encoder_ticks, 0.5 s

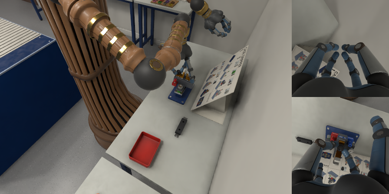R joints 20 68 -101 116 59 -96 43, 501 45 160, 12 -9 -99, 58 82 0, 22, tips 0 -21 179, 120 0 175, 1 20 179, -120 0 174. L joints 84 75 -115 127 9 -67 -27, 674 459 238, 75 27 -60, -11 95 29, 19, tips 0 19 179, 20 0 179, 0 -19 179, -19 0 179. Torso joints 505. Base. Camera 654 -721 845, -27 57 -78, 90 43 0
2279,2822,896,3367,2718,954,2533,22,0,-21,179,120,0,175,1,20,179,-120,0,174,3000,2899,744,3492,2150,1282,1741,19,0,19,179,20,0,179,0,-19,179,-19,0,179,505,0,0,2048

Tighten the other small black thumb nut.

2320,2930,807,3423,2731,1153,1935,27,0,-23,179,137,0,165,1,23,179,-135,0,165,3000,2899,744,3492,2150,1282,1741,19,0,20,179,20,1,179,0,-20,179,-19,0,179,505,0,0,2048
